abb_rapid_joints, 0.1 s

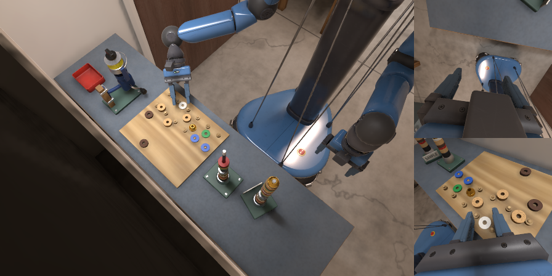R joints 34 2 83 48 -82 90, 484 -292 51, 48 57 -67, 76 -65 0, 42. L joints 5 -14 125 0 -111 -5, 338 240 125, 0 0 -100, 0 -100 0, 94. Torso joints 726. Base. Camera 759 162 892, -25 -30 -92, -70 72 -5
T_ROB_R: MoveAbsJ [34.4,1.6,82.7,48.5,-81.9,89.7], vmax, fine, tool0;
T_ROB_R: g_MoveTo 41.6;
T_ROB_L: MoveAbsJ [5.4,-13.8,124.9,0.0,-111.1,-5.4], vmax, fine, tool0;
T_ROB_L: g_MoveTo 94.0;
Set_torso [726.0];
Set_base [0.0,0.0,0.0];

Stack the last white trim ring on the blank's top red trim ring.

T_ROB_R: MoveAbsJ [34.3,1.7,82.0,48.5,-81.5,89.3], vmax, fine, tool0;
Set_base [0.1,0.2,0.0];
